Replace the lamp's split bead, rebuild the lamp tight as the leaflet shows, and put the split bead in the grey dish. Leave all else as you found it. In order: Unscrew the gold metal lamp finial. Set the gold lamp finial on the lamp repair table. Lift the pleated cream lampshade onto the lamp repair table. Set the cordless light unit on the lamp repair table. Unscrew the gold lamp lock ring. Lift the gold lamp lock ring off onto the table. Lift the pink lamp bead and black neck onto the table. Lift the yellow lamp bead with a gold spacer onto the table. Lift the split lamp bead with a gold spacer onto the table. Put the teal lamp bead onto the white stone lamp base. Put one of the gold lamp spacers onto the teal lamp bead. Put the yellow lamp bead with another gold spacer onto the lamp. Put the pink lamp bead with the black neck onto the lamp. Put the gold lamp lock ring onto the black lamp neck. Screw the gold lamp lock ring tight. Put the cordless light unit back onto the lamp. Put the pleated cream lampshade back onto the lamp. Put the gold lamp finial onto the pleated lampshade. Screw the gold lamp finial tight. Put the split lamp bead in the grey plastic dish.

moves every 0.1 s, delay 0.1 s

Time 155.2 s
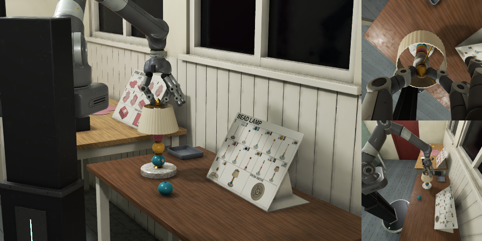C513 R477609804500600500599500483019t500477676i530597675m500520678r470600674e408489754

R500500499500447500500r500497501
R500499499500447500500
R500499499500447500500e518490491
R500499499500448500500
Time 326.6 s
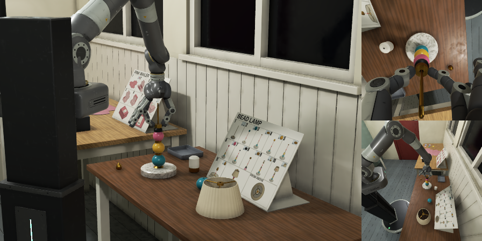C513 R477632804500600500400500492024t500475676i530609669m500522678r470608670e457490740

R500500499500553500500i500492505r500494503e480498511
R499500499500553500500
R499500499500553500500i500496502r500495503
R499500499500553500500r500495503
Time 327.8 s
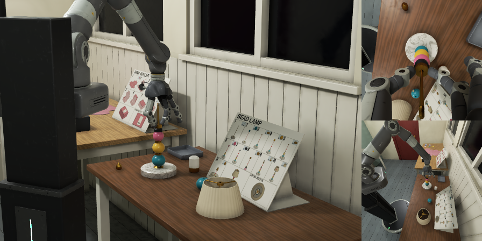C513 R478632804500600500582500557024t500475676i530595676m500522678r470599675e428492755

R499500501500553500500
R499500501500552500500
R499500501500552500500
R499500501500553500500e475515511
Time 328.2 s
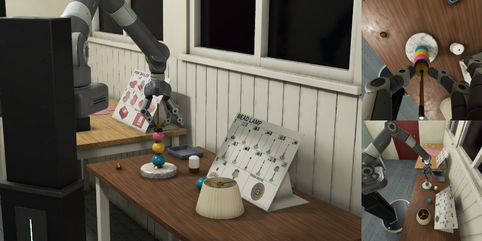C513 R477632804500600500599500488024t500475676i530595676m500522678r470599675e421495758

R499500501500553500500
R499500501500553500500
R500500501500553500500
R500500500500553500500
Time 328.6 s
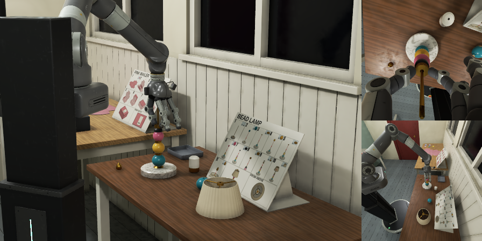C513 R477632804500600500558500418024t500475676i530595676m500523678r470599675e411502762

R500500500500553500500
R500501500499553500500
R499501500499553500500
R499500500500553500500
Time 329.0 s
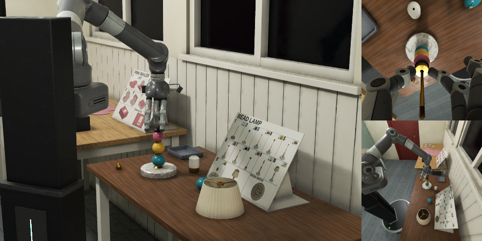C513 R477632804500600500468500405024t500476676i530595676m500523678r470599675e401513766

R500500500500553500500e482524505
R501501499500551500500
R502501498499542500500
R503501497499530500500
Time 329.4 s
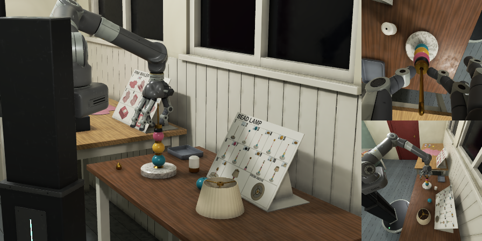C513 R476632805500600501412500452021t500476676i530595676m500520677r470599675e394522768

R502502496499516500500
Rt500507498m500491497r500499500
R501502496t500502499m500498499r500499500
Rt500499500m500502500r500501500
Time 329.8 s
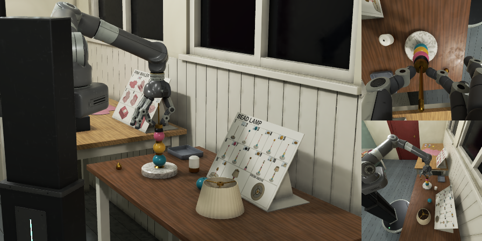C513 R477632805500600501406500465020t500475676i530595676m500519677r470598675e394524768

Rt500498500m500503500r500501500
Rt500497500m500504500
Rt500497499m500505500
Rt500493500i500514492m500509501r500512492
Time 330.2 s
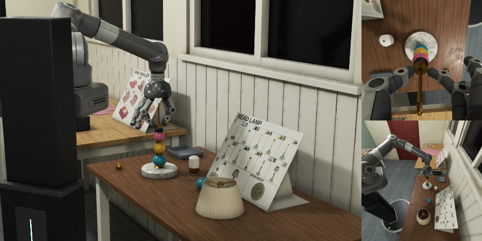C513 R477632804500600500406500465029t500471676i530595676m500523677r470599675e394524768

R500501498500499500500t500493500i500517491r500514491
Rt500493500i500517490r500515490
R500498499t500498500i500515490m500503500r500515489
R500492500t500501500i500513490r500512490
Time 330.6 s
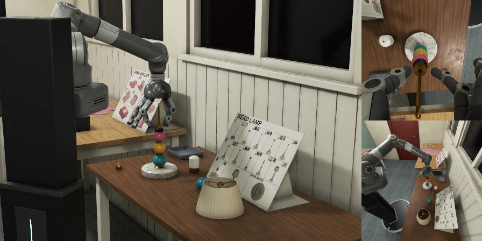C513 R477632804500600500407500464043t500464676i530614666m500531678r470615665e394524768

R500485500t500502500i500511492r500509493
R500474500r500505496
R501464500
R500459500
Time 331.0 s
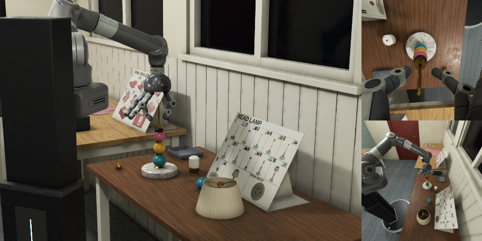C513 R477621804500600501407500464042t500466676i530623658m500532678r470624657e393517766

R500459500i500502498
R500465500499499500500
R503475498499496500500t500495500m500506500
R508490495500488500500t500492500m500508500
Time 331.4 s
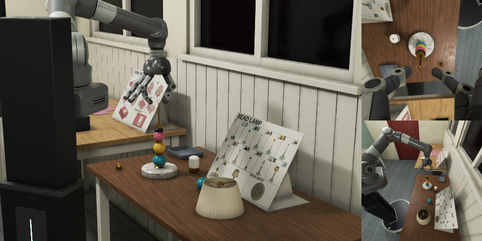C513 R477605803500600500408500462043t500466676i530623659m500532678r470624657e392508763

R515503492500479500500
R521514491499466500500
R523519492500456500500
R522521494500452500500
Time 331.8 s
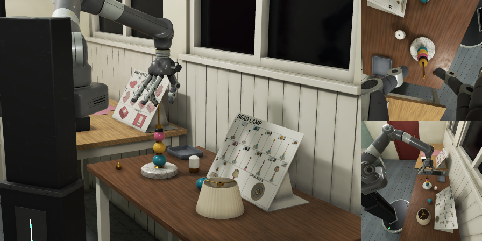C513 R484609800500600500431500428057t500459676i530623659m500539678r470624657e399504762

R519520495500452500500
R517519497500451500500e529496498
R516518499501451500500e528497498
R515518500501452500500
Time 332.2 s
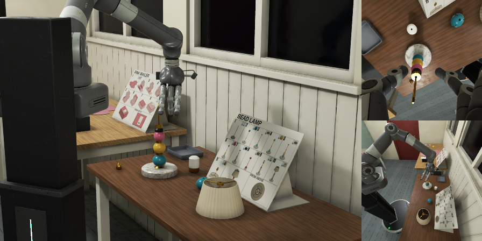C513 R493618799500600499500499400057t500459676i530623659m500539678r470624657e414501762

R515518501501452500500
R514518501500451500500
R514518502500451500500
R513518503501452500500
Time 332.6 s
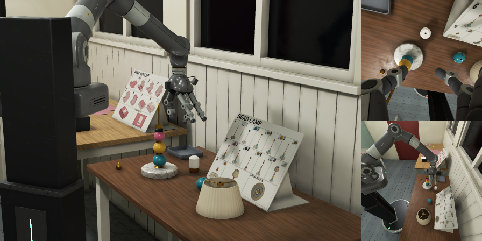C513 R499627799500600499570500428057t500458676i530623659m500539678r470624657e427501760

R512518504501452500500
R512518504501451500500
R512518505501451500500
R512519505500452500500
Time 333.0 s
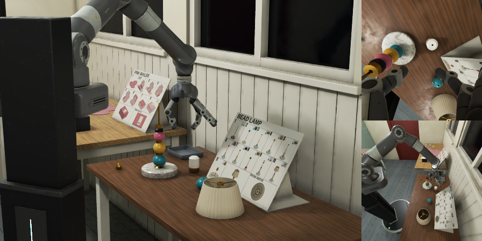C513 R506636801500600500600500507057t500458676i530623659m500539678r470624657e444504757

R511520506500452500500
R511521507501451500500
R511522507501451500500
R511524507501452500500
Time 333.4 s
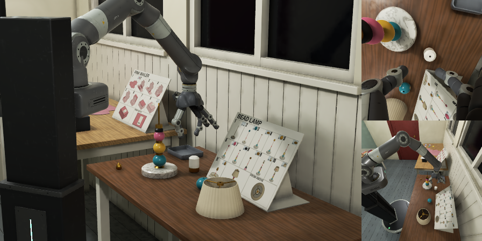C513 R510644804500600499574501568057t500458676i530623659m500539678r470624657e453509755

R510526509501453500500e520524497
R509528508501455500500
R507528507501460499500
R504522504501471499500
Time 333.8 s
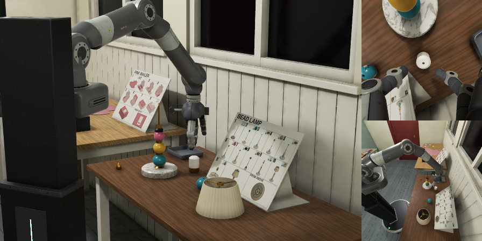C513 R514656807499600500511500599057t500458676i530623659m500539678r470624657e463520754

R501515502500483500500
R500507501500493500500
R500502500
hold
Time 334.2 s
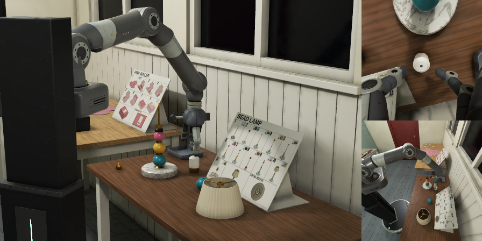C513 R515662808500600500487500599057t500458676i530623659m500539678r470624657e467527753

hold
R500506500
R500512499
R500519499
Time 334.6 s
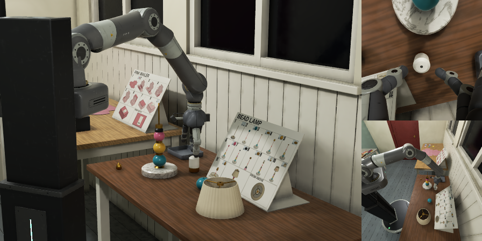C513 R515665808500600499488500599057t500458676i530623659m500539678r470624657e467529753

R500523500
R500523500
R500518500
R500514500
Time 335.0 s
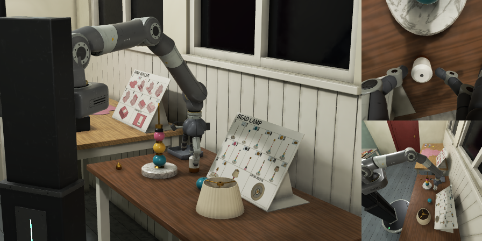C513 R515673808500600499488501599057t500458676i530623659m500539678r470624657e468536754

R500510500t500504500i500502498m500496500
R500505500t500512500m500488500
R500501500501499500500
Rt500504500m500498500
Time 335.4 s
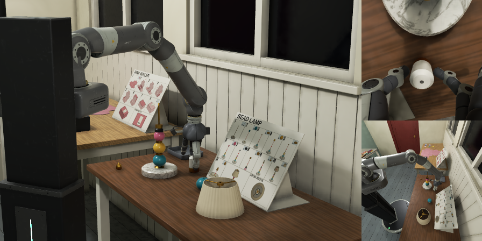C513 R515677808500600500487500599042t500466676i530622659m500531678r470624657e468540754

Rt500502499i500501499m500496499r500498501
R500500500t500505498i500498501m500490497r500493506
Rt500509498i500494505m500485496r500493506
Ri500492506r500492506
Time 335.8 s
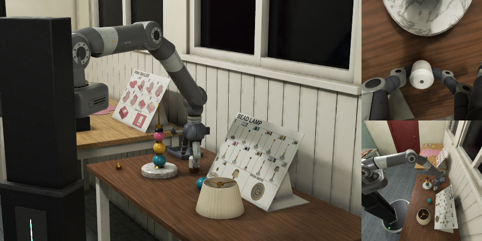C513 R515677808500600500487500599039t500467675i530619662m500530678r470621660e468540754

Rt500510498i500494505m500486497r500492506
R500498500i500495503r500492506
R500493500i500498501m500486496r500492505
R500485500i500498501r500492505
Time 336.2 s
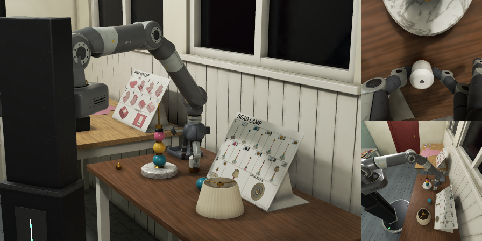C513 R515677808500600500487500599038t500468675i530609669m500530678r470612667e468540754

R497473499i500494503r500492505
R495462499i500494504r500492505
R492454499499499500500i500494504r500492504
R489449499i500494503
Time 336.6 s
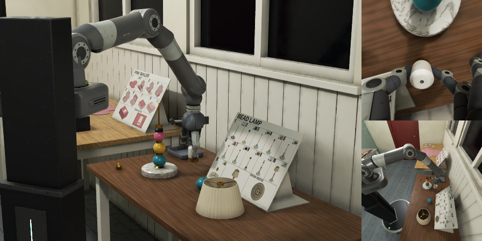C513 R513660808500600501486499599038t500468675i530604673m500529678r470600674e466524753

R486448499499499500500i500498501
R484448498r500496501
R483449498499499501500i500499500r500497501
R483449498
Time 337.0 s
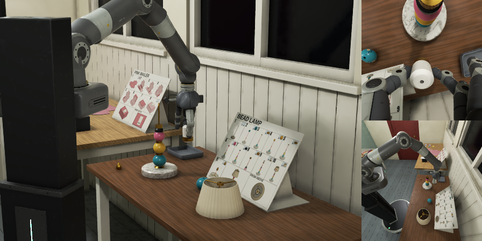C513 R507637807501600501485499599038t500468675i530601674m500529678r470595676e459504749

R482449498499499501500
R480450497499498500500i500497501
R478450497e476466487
R477451497499499501500i500496501e476469486
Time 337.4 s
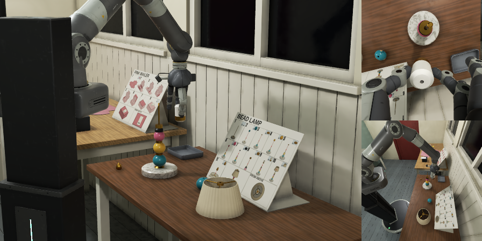C513 R499618806501600501482499598038t500468675i530597675m500529678r470594676e453491744

R475453497
R472458497499499501500
R469470496
R469484496
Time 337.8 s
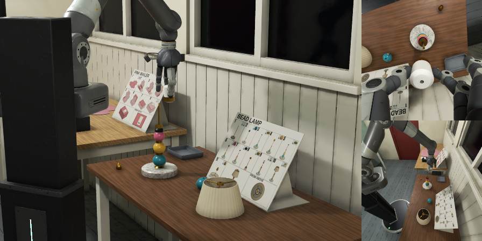C513 R487598805500600501481499598038t500468675i530594676m500529678r470594676e442477736

R477498498
R486505499
R494505499
R498501500500499500500
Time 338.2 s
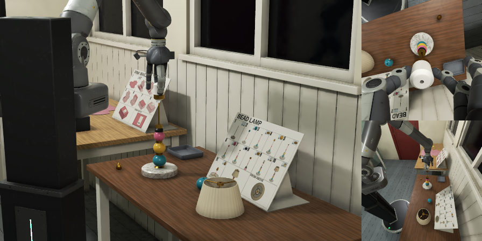C513 R478598804500600500481500598038t500468675i530594676m500529678r470594676e437472734

hold
R500500500
hold
hold
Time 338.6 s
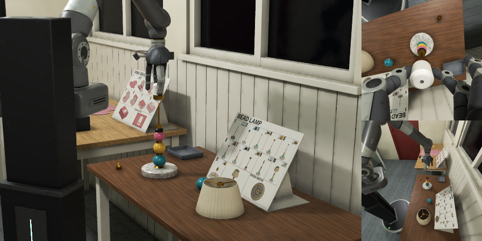C513 R478598804500600500480500598038t500468675i530594676m500529678r470594676e436472734

R500503500
R501507500
R501509500
R500509500
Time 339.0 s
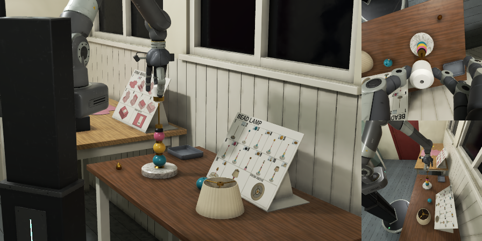C513 R479600804500600500480500598038t500468675i530594676m500529678r470594676e437473734

R500511500
R500514500
R500522500
R500529500
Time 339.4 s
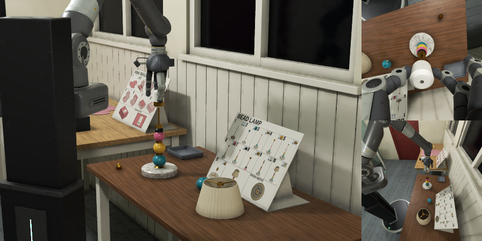C513 R478606804500600500480500598038t500468676i530594676m500529678r470594676e438475737

R500530500
R500528499
R500521499
R500514500
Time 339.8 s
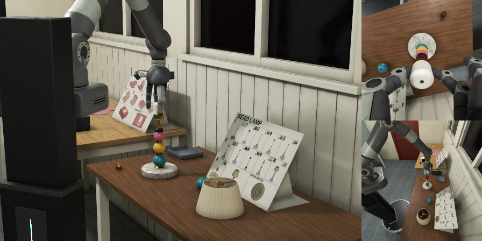C513 R478620804500600500480500598038t500468676i530594676m500529678r470594676e441483743

R500509500
R500507500
R500504499
R500501500t500507498m500489497
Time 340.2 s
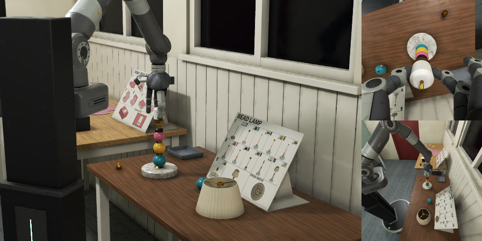C513 R478623804500600500480500598038t500468676i530594676m500529678r470594676e442484744

Rt500502499m500496499
Rt500499500m500501500
Rt500498500m500502500
Rt500497500m500503500
Rt500496500m500504500
Rt500492500i500514493m500508500r500514493
Ri500517491r500520489
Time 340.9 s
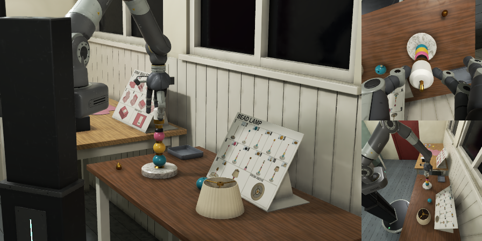C513 R478623804500600500480500598046t500464676i530594676m500533678r470595676e442484744

Rt500495500i500521488r500517490
R500499500i500515490r500516489
R500494500i500512491r500512491
R500486500i500509493r500510493
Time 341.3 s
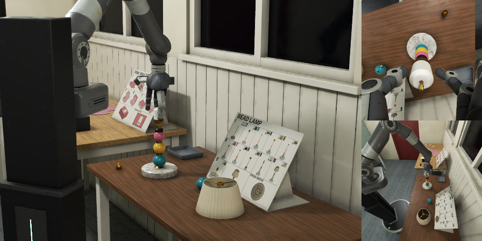C513 R478623804500600500480500598057t500459676i530615665m500539678r470614665e442484744

R500475499r500506495
R500467499i500504497
R500464500
R501465498t500495500m500504500r500503497
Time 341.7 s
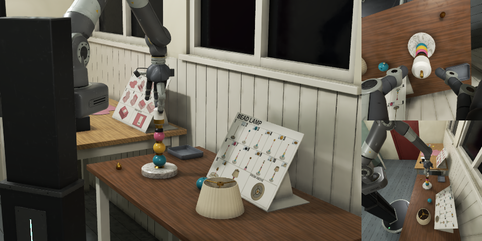C513 R478613804500600501480500598058t500458676i530624657m500539678r470623659e440479739

R507471490t500487500m500513500r500503497
R513480479t500479500m500521500
R519489467t500474500m500526500
R523497459t500470500m500527500
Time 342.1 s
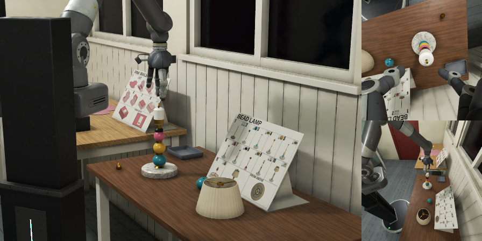C513 R482599797500600501480500598086t500445676i530625657m500554678r470622659e439470729

R525503456499499500500t500471500m500528500
R526506455t500482500
R526509456t500490500
R525511456500500500500t500494500
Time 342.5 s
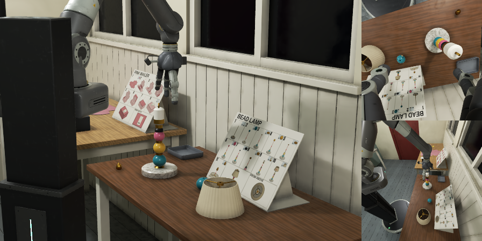C513 R492601780500600500479500598143t500417676i530625657m500584679r470622659e443467723

R525512456t500494499
R525513456t500497500
R525514457e515502491
R524516457
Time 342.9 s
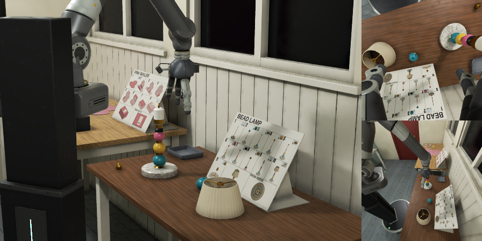C513 R505607757500600500479500598152t500411676i530625657m500586678r470622659e451467715

R524517458500499500500
R524519458
R525520458
R524521459
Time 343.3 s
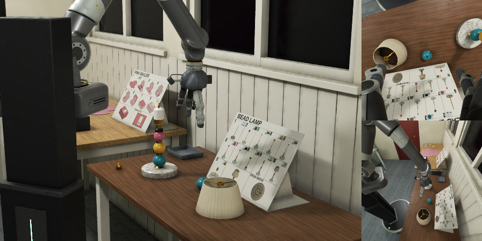C513 R514614741500600500478499598152t500411676i530625657m500586678r470622659e458469711

R523523460
R522525461
R521528463
R520532464
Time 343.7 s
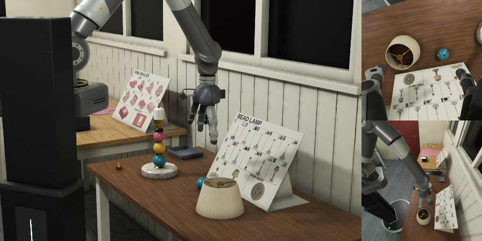C513 R525624723499600500478499598152t500411676i530625657m500586678r470622659e470475705

R518536468
R515538473500499499500
R511537481
R507534488
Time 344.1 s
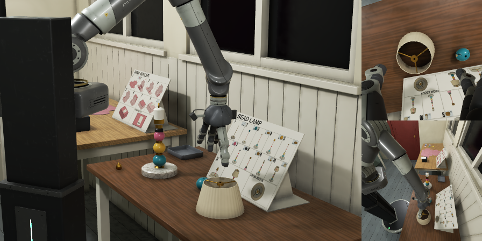C513 R534642707499600500477500597152t500411676i530625657m500586678r470622659e487489698

R503526494
R501517498
R500508500
hold
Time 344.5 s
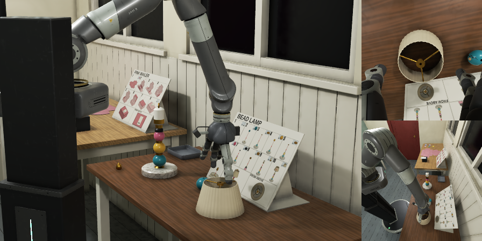C513 R535652705500600500477500597152t500411676i530625657m500586678r470622659e491495697

hold
hold
R500505500
R500511500
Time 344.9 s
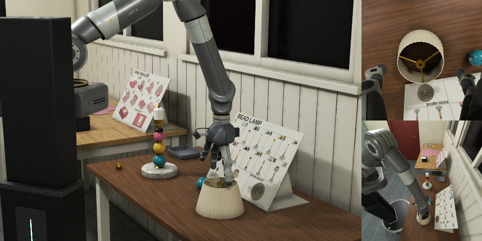C513 R535653705500600500477500597152t500411676i530625657m500586678r470622659e491495697

R500518500
R500522500
R499520499
R500516499
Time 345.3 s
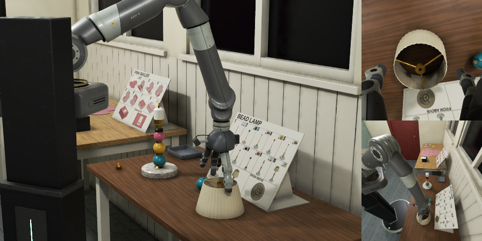C513 R535660705500600500477500597152t500411676i530625657m500586678r470622659e495501698

R500512500
R500509500t500504500m500497500r500503497
R500504500t500511500m500489500
Rt500511500m500489500
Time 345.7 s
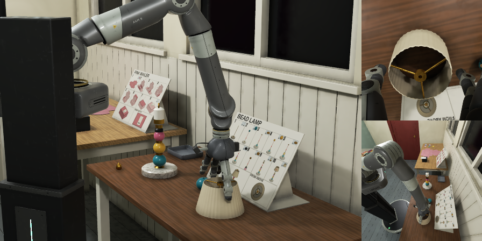C513 R535666704500600500477500597151t500412676i530625657m500586678r470622659e497506698

R499500500500499500500t500509499m500490499r500503497
Rt500503499m500490499
R500500500t500494500m500500499
Rt500500502i500498501m500493502r500502498
